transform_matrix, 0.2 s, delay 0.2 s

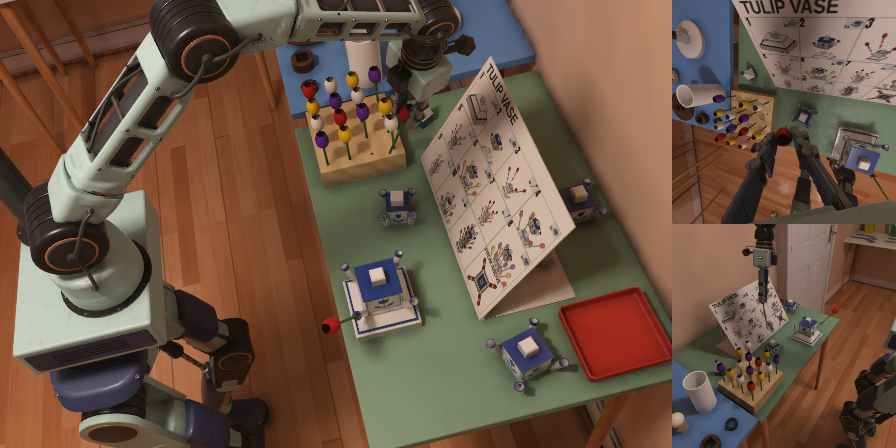R 584 208 253, -10 26 -96, 39 -88 -28, 27. Base. Camera 407 -663 1212, 0 57 -82, 97 -19 -13
matrix: 0.915 0.389 -0.104 0.584 0.403 -0.878 0.259 0.208 0.009 -0.279 -0.960 0.253; gripper: 0.027
base: 0.000 0.000 0.000

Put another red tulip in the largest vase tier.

matrix: 0.953 0.255 -0.165 0.603 0.295 -0.905 0.307 0.106 -0.071 -0.341 -0.937 0.244; gripper: 0.022
